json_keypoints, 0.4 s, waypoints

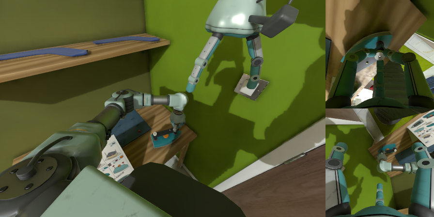R 383 25 586, 0 0 -100, 0 100 0, 142, tips 0 -82 147, 71 41 147, -71 41 147. L 534 138 116, 0 0 -100, 57 -82 0, 19, tips 0 17 147, 15 -9 146, -16 -8 146. Base. Camera 101 36 718, 65 30 -70, 42 -91 0
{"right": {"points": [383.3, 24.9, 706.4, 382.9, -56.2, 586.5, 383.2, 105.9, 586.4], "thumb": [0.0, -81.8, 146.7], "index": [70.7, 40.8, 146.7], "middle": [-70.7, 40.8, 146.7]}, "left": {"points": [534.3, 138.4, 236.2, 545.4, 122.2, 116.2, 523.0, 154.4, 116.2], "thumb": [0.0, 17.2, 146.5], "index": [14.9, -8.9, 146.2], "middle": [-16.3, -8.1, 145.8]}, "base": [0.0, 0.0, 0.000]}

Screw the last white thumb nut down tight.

{"right": {"points": [383.0, 25.0, 706.4, 382.7, -56.1, 586.5, 383.0, 106.0, 586.4]}, "left": {"points": [533.5, 138.6, 236.9, 547.0, 120.7, 116.9, 519.6, 155.8, 116.9], "thumb": [0.0, 21.0, 147.1], "index": [17.4, -10.3, 146.6], "middle": [-18.9, -9.4, 146.4]}, "base": [0.0, 0.1, 0.000]}
